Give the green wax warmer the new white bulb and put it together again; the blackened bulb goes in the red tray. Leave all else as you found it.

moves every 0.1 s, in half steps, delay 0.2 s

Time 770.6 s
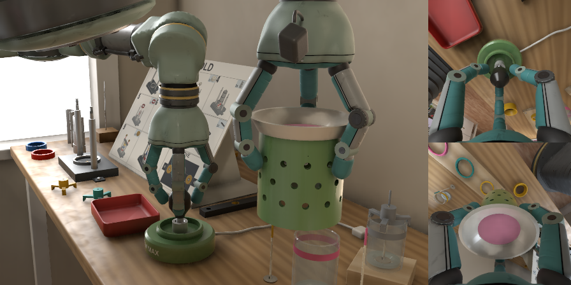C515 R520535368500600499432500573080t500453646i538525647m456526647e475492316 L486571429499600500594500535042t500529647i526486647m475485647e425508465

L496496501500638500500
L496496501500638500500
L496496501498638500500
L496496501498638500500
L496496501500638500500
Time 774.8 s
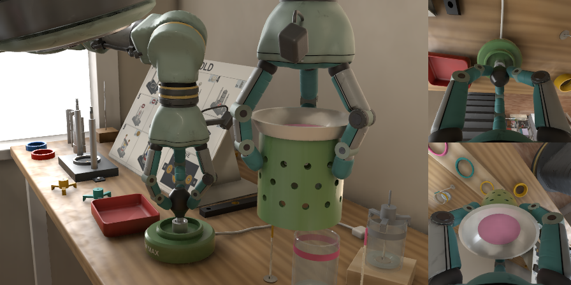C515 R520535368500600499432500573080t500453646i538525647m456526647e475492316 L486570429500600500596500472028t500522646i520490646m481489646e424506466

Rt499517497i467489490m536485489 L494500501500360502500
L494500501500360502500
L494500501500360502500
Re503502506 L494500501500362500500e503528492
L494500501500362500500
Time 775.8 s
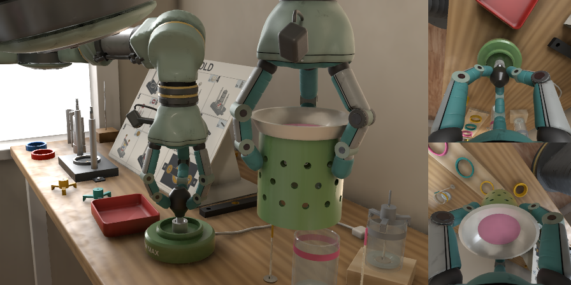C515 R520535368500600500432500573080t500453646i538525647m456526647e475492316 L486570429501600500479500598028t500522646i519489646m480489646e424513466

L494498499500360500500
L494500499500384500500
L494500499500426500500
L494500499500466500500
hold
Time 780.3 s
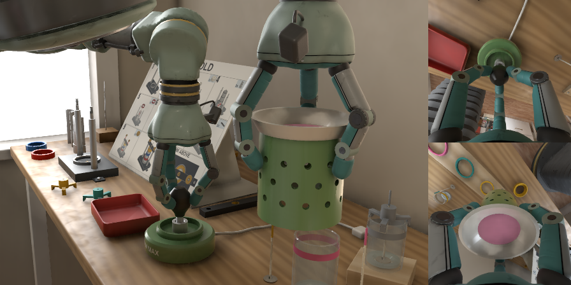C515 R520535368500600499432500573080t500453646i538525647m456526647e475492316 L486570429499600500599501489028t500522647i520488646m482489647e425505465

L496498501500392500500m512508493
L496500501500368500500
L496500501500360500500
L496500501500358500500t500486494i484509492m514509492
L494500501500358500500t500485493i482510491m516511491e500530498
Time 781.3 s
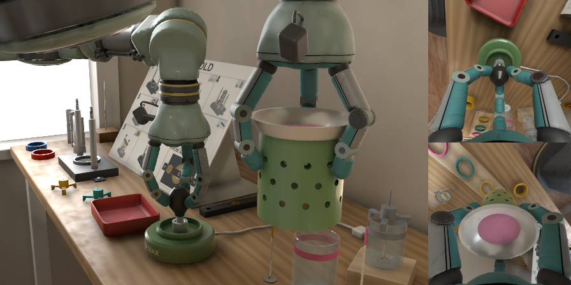C515 R520535368500600499432500573080t500453646i538525647m456526647e475492316 L486570429500600500501500600028t500522647i520489646m482489646e425511466

L494504499498358500500
L494504497498356500500
L494500497500380500500
L496496497500424500500
L496490497
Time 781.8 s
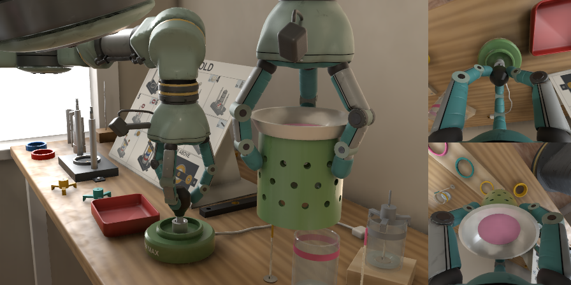C515 R520535368500600499432500573080t500453646i538525647m456526647e475492316 L486569429500600500414500551028t500521647i520488646m482489646e425515466

L496482499
L496480499t500486494i485511492m515510492
Lt500487494i487510493m513509493
Lt500488495i487509494m512508494
hold
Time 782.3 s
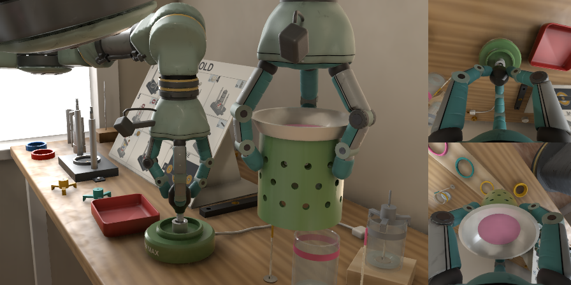C515 R520535368500600499432500573080t500453646i538525647m456526647e475492316 L486567429500600500410500543028t500522647i520489646m482489646e425514465

L496496501
hold
L496494501
L496482501
L491472505496500499500
L473468525486502496500
L451472550473504494500
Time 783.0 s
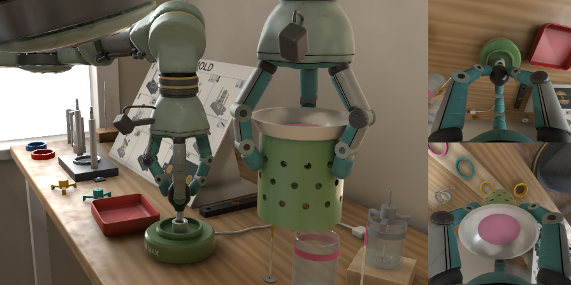C515 R520535368500600499432500573080t500453646i538525647m456526647e475492316 L486566429500600500410500543028t500522647i520488646m482489646e425513466

L430480571463508491500
L420488584457508490500t500487495i486510493m513509494e419570641
L416494586455510488500t500486494i484511492m515510493
L416498586455508488500t500484493i482512490m517511491
L418498584457508488500t500483492m518511490
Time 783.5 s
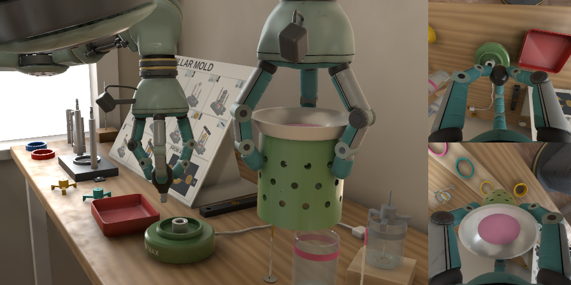C515 R520535368500600499432500573080t500453646i538525647m456526647e475492316 L475562440505598479412514545028t500522647i520489646m482489646e412522491

L423498579461508489500
L437498562469508492500i481513490
L456498545477506493500t500488495i487510493m511508494
L474498525
hold
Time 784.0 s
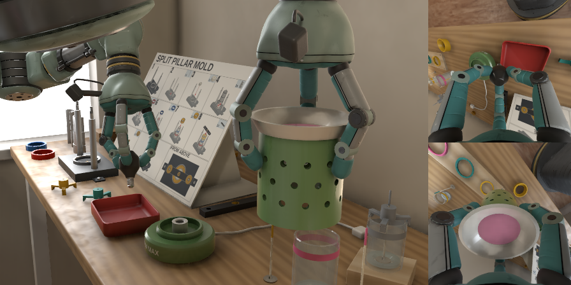C515 R520535368500600499432500573080t500453646i538525647m456526647e475492316 L461562455510588453417534544028t500521647i520489646m482489646e392535508

L494498503498500500500m512509494
hold
hold
hold
L498508502
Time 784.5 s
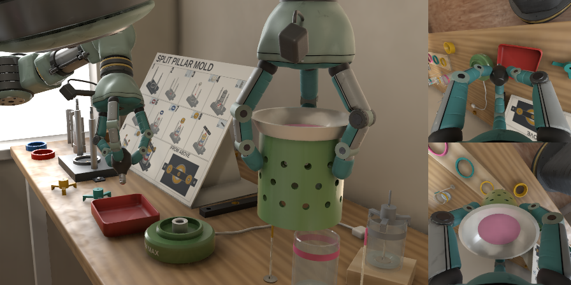C515 R520535368500600499432500573080t500453646i538525647m456526647e475492316 L459562457511585449417536543028t500522647i520489646m482489646e390536509

L498522502
L500548502
L497564504
L497568504
L496560501
L498546500
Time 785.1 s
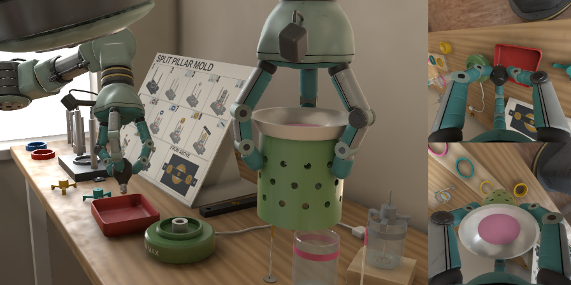C515 R520535368500600499432500573080t500453646i538525647m456526647e475492316 L459571457511585449417536543028t500522647i520489646m482489646e388541509

L498534500
L498520500
hold
hold
hold
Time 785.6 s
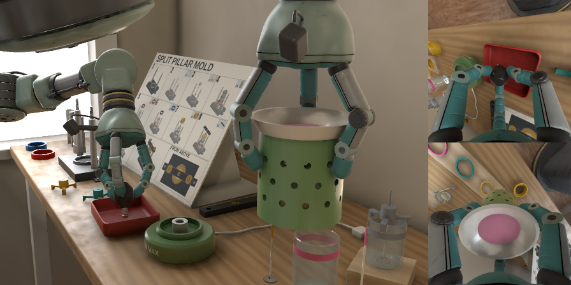C515 R520535368500600499432500573080t500453646i538525647m456526647e475492316 L459578457511585449417536543028t500522647i520489646m482489646e387545508

hold
Lt500494498i493505497m506504497
Lt500501500i499500500m501500500
Lt500501500i501499500m499499500
Lt500502500i502499500m498499500
Lt500503500i503498500m497498500
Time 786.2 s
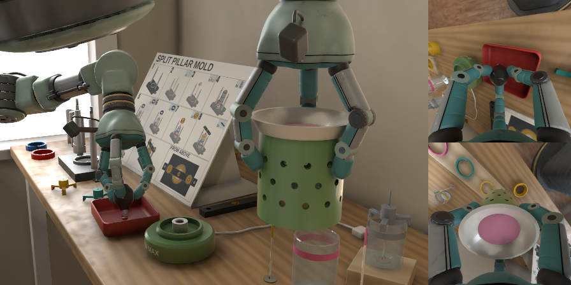C515 R520535368500600499432500573080t500453646i538525647m456526647e475492316 L459578457511585449417536543032t500524647i522488647m480488647e387545508

Lt500508500i507496500m493496500
Lt500509499m492496500
Lt500506499
Li502499500
hold
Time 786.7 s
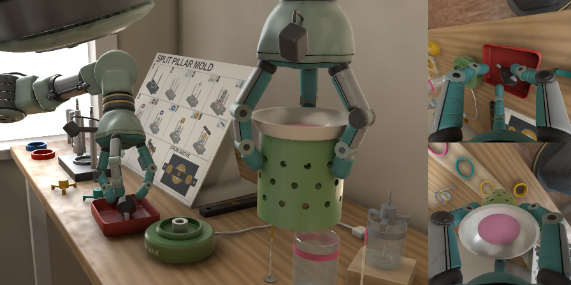C515 R520535368500600499432500573080t500453646i538525647m456526647e475492316 L459578457511585449417536543049t500533646i528484647m472484647e387545508

hold
hold
hold
hold
hold
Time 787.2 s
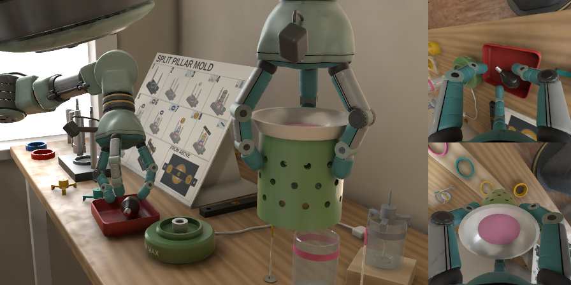C515 R520535368500600499432500573080t500453646i538525647m456526647e475492316 L459578457511585449417536543050t500533646i529484647m472484647e387545508

hold
hold
hold
hold
hold
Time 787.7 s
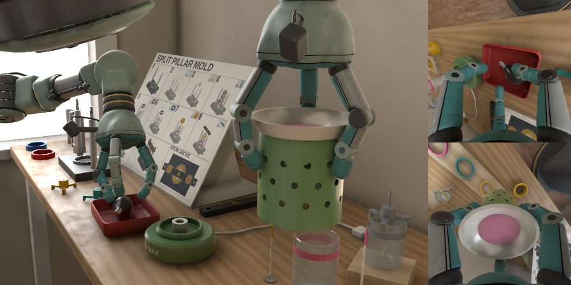C515 R520535368500600499432500573080t500453646i538525647m456526647e475492316 L459578457511585449417536543050t500533646i529484647m472484647e387545508

hold
hold
hold
hold
hold
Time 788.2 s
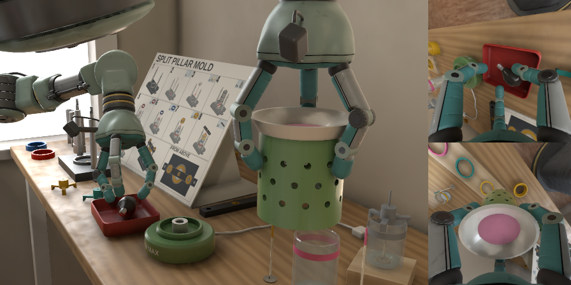C515 R520535368500600499432500573080t500453646i538525647m456526647e475492316 L459578457511585449417536543050t500533646i529484647m472484647e387545508

hold
L496482499
L496466499
L496440501
L498420502
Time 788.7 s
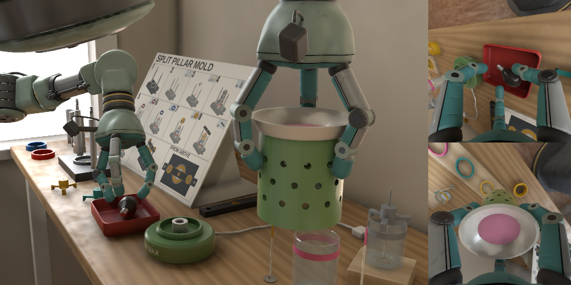C515 R520535368500600499432500573080t500453646i538525647m456526647e475492316 L459577457511585449417536543050t500533646i529484647m472484647e387544508

L495398505504500501500
L491380509508498503500
L481372520512498504500
L471370533514498504500
L459380551514498504500
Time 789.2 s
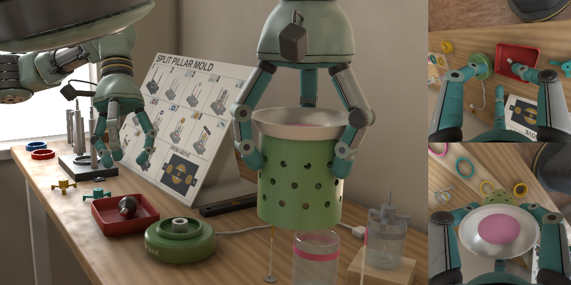C515 R520535368500600499432500573080t500453646i538525647m456526647e475492316 L458557458510587452416534543050t500533646i529484647m472484647e390531510

L447394566514498504500
L435416582514498504500
L427434593514498504500
L420456602513498506500
L417472606513498506500
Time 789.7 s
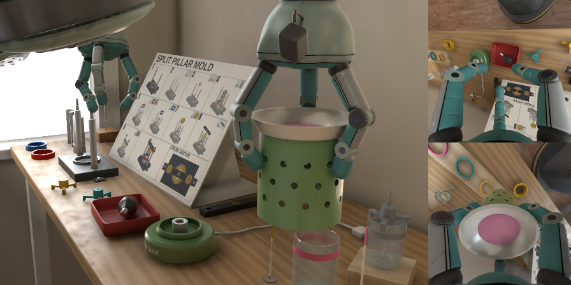C515 R520535368500600500432500573080t500453646i538525647m456526647e475492316 L448537472509592461415527545050t500533646i529484647m472484647e383513518

L415486608513498506500
L415492610514498504500
L415496610516498504500
L415496610516498504500
L417498608516498504500
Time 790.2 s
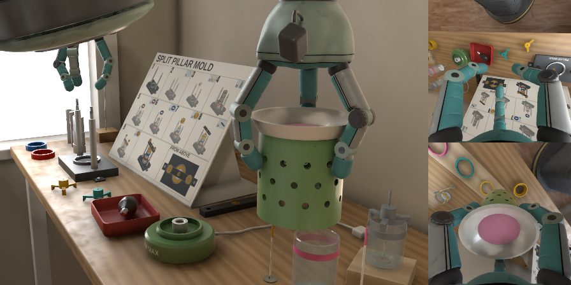C515 R520535368500600499432500573080t500453646i538525647m456526647e475492316 L430534497506596471413519546050t500533646i529484647m472484647e364505526

L417496608514498504500
L417498608514498504500
L415498608514498504500
L415498608516498504500
L415498608516498504500
